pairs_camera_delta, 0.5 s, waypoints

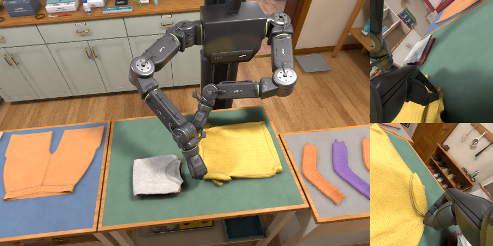R 63 212 964, 5 66 75, 46 65 -60, 0, tips 12 26 105, 15 38 104, 5 38 53, -8 36 47, -18 35 43. L 49 40 1107, 2 66 75, 57 -62 54, 0, tips 12 -29 105, 14 -41 105, 5 -38 53, -9 -36 47, -18 -35 43. Base. Camera 1695, -4 -64 -77

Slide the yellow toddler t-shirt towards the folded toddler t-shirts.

R: rotation rx=+0.1 ry=+0.2 rz=-0.2 grip=+22 thumb thumb_x=+1 thumb_y=-11 thumb_z=-1 index index_x=-1 index_y=+26 index_z=+1 middle middle_x=+0 middle_y=-1 middle_z=+9 ring ring_x=+0 ring_y=-2 ring_z=+6 little little_x=+0 little_y=-1 little_z=+5 | L: position x=+0 y=+0 z=+0 rotation rx=-0.1 ry=-0.2 rz=+0.0 grip=+23 thumb thumb_x=+0 thumb_y=+15 thumb_z=+0 index index_x=-2 index_y=-23 index_z=+0 middle middle_x=+0 middle_y=+1 middle_z=+8 ring ring_x=+0 ring_y=+1 ring_z=+5 little little_x=+1 little_y=+3 little_z=+6 | base forward=+0 left=+0 turn_left=+0.0
